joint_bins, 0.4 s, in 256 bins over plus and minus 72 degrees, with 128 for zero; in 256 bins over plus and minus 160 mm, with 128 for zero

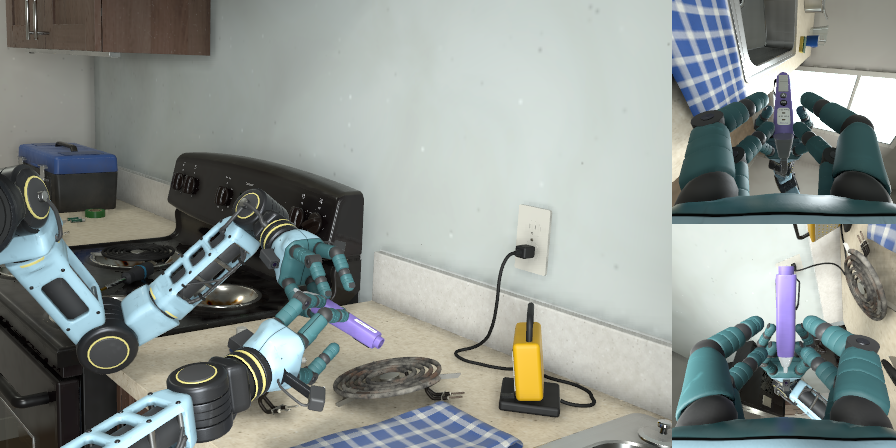R joints 45 9 -67 87 133 3 111, 523 209 176, 46 87 15, -23 28 -93, 37, tips 19 -27 131, 19 26 131, -19 26 131, -19 -26 131. L joints 13 28 23 113 -99 84 -38, 520 277 194, 63 -70 -35, 23 -26 94, 30, tips 19 23 131, 19 -23 131, -19 -17 134, -19 17 134. Torso joints 729. Camera 688 -821 514, -15 97 -19, 99 16 4

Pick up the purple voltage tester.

128 120 132 118 126 123 126 84 128 128 128 128 128 128 128 128 128 128 128 128 128 128 128 128 128 128 128 68 128 128 128 128 128 128 128 128 128 128 128 128 128
